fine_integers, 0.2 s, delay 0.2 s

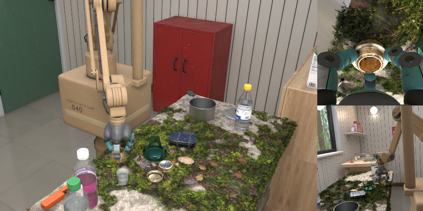R 399 400 844, 0 1 -100, -5 100 1, 52, tips 0 -35 120, 32 18 121, -33 19 121. Camera 1204 1071 1550, -76 -47 -45, -54 84 2
39904,39993,84356,-788,31377,117,5215,0,-3505,12015,3186,1839,12128,-3256,1880,12110

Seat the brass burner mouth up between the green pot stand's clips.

39935,40021,85097,-789,31402,-18,3631,0,-1901,11311,1186,739,11012,-1256,680,11002
